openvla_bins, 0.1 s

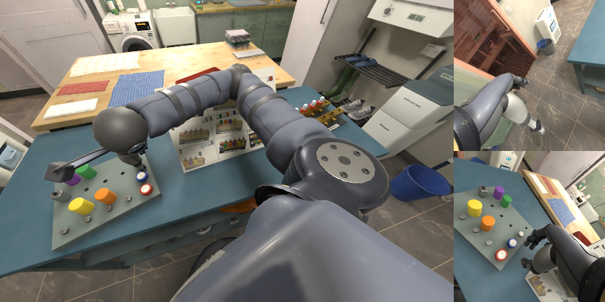R -252 38 434, 1 61 79, -73 -54 42, 26, tips 15 26 124, 24 67 125, 6 67 125, -10 40 66, -21 39 59. L -568 407 42, 0 61 79, 96 22 -16, 96, tips 15 12 123, 21 -106 124, 4 -106 125, -12 -107 122, -28 -104 102. Base. Head -45 52. Camera 520, 0 -61 -79

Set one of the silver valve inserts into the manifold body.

116 140 128 128 128 128 68 128 128 128 128 128 128 128 128 128 128 128 128 128 128 128 128 128 128 128 128 128 255 128 128 128 128 128 128 128 128 128 128 128 128 128 128 128 128 128 128 128 128
